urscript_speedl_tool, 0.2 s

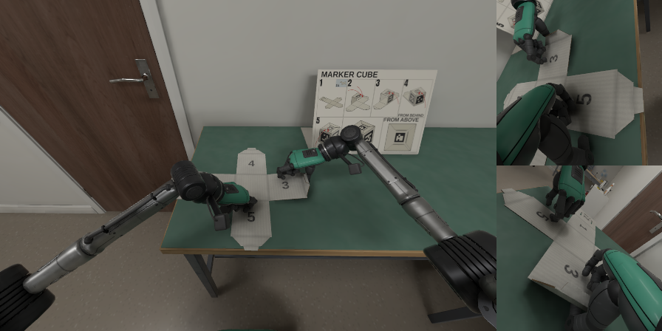R 142 455 399, -23 97 0, -97 -23 2, 27, tips 16 18 106, 16 77 107, 6 43 74, -10 40 66, -21 39 60. L -33 461 268, -6 100 -4, -82 -8 -56, 27, tips 16 -18 107, 16 -76 106, 6 -44 74, -10 -41 66, -21 -39 60. Base. Head 0 34. Camera 1259, 0 69 72, 100 0 0

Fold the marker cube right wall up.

speedl(in_tool([0.000, 0.002, 0.000, 0.00, 0.00, 0.00]), a=5) # right
rq_move(182) # right
set_thumb([0.006, -0.001, 0.001]) # right
set_index([0.000, 0.000, 0.000]) # right
set_middle([0.000, 0.000, 0.000]) # right
set_ring([0.000, 0.000, 0.000]) # right
set_little([0.000, 0.000, 0.000]) # right
speedl(in_tool([0.000, 0.000, 0.000, 0.00, 0.00, 0.00]), a=5) # left
rq_move(179) # left
set_thumb([0.000, 0.000, 0.000]) # left
set_index([-0.005, -0.006, 0.009]) # left
set_middle([0.000, 0.000, 0.000]) # left
set_ring([0.000, 0.000, 0.000]) # left
set_little([0.000, 0.000, 0.000]) # left
set_base([0.000, 0.000, 0.00])
set_head([0.00, 0.00])
